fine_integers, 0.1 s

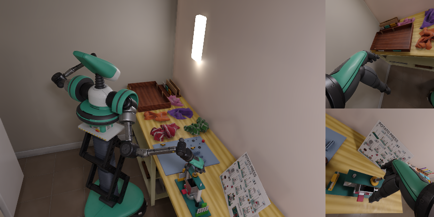R -39 -749 1057, 1 1 -100, 56 -83 0, 69, tips 15 -12 123, 15 101 125, 6 44 75, -10 41 66, -21 39 60. L 394 314 1250, 0 0 -100, -100 0 0, 96, tips 15 12 123, 21 -106 124, 4 -106 125, -13 -107 122, -28 -104 102. Base. Camera -960 -1010 2044, 75 41 -52, 50 -86 4
-3878,-74862,105674,-29990,-9270,-202,6930,1509,-1183,12309,1532,10114,12516,613,4380,7468,-953,4075,6558,-2129,3897,5969,39384,31369,125013,22205,-22209,32,9600,1506,1199,12309,2111,-10566,12424,396,-10620,12530,-1255,-10690,12154,-2813,-10439,10221,0,0,0

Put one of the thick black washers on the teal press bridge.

-3881,-74864,106407,-29989,-9270,-202,6944,1498,-1200,12341,1581,10534,12389,599,4342,7491,-954,4078,6573,-2064,3895,5923,39388,31365,125013,22203,-22208,29,9600,1504,1199,12309,2111,-10566,12424,396,-10620,12530,-1256,-10691,12154,-2814,-10439,10221,3,9,2
